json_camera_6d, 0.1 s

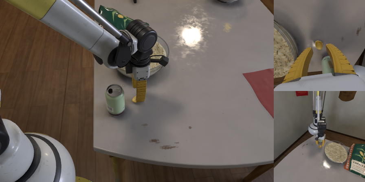R 5 7 833, -2 63 77, 18 76 -62, 50. Camera 706, 2 -63 -78
{"arm": {"position": [0.005, 0.007, 0.833], "rotation": [0.983, -0.125, 0.133, 0.181, 0.763, -0.620], "gripper": 0.050}}

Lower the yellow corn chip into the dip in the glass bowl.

{"arm": {"position": [0.006, 0.013, 0.844], "rotation": [0.982, -0.132, 0.139, 0.190, 0.762, -0.619], "gripper": 0.045}}
